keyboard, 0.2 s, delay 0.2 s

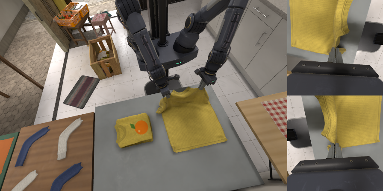R 49 754 443, 24 97 -8, 15 -12 -98, 2. L 261 753 487, -19 97 -18, -26 12 96, 2. Base. Camera 911, -12 85 52, 99 14 0

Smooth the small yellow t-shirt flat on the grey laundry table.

R> d12 f11 w9 q3 l3 x2 L> a15 f12 w2 e3 j3 x2
